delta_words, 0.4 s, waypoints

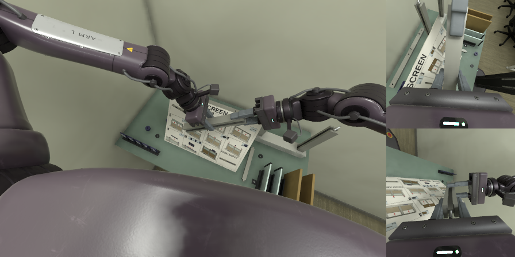R 144 417 261, -81 57 16, -56 -82 11, 30. L 67 471 276, 56 82 -11, -19 0 -98, 30. Base. Camera 771, 0 88 48, 100 0 0

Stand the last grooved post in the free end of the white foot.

R right 1 tipaway 0 close 30 L right 0 tipaway 0 open 30 B500500500
